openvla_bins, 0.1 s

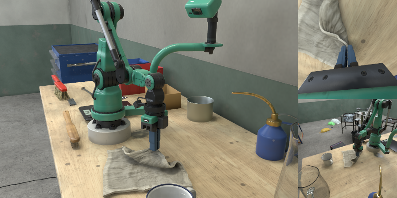R 16 126 761, 0 95 30, 58 -25 78, 3. Camera 410, -1 -95 -30

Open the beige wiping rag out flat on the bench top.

135 128 141 128 128 128 17
